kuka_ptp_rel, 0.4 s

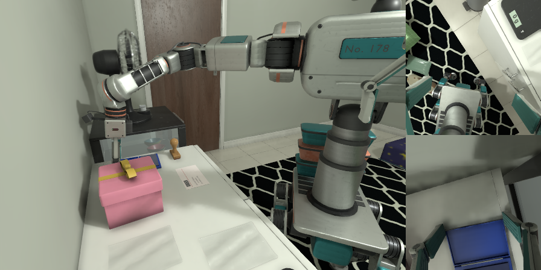R joints 94 87 -106 77 112 -81 63, 450 -768 16, 9 -10 -99, -76 -65 0, 110. L joints 118 6 -96 85 -100 108 -136, 494 -29 264, 0 0 -100, 0 -100 0, 144. Torso joints 258. Camera 928 -241 386, -86 -35 -38, -37 93 -2

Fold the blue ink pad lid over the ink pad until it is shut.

R: PTP_REL {A1 1.72, A2 1.46, A3 1.85, A4 2.17, A5 0.31, A6 -4.33, A7 2.28}
R: GRIP(108.7)
L: PTP_REL {A1 0.01, A2 0.05, A3 0.02, A4 0.09, A5 0.00, A6 -0.01, A7 0.05}
